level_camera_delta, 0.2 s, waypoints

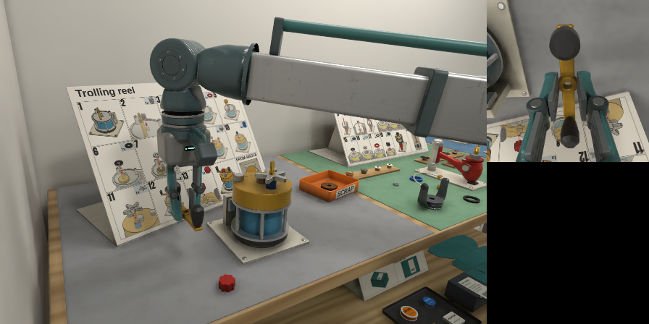R -88 248 489, 0 100 0, -87 0 -50, 19. Base. Camera 336, 1 32 95, 100 -3 0

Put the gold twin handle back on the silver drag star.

R503465501500496500492
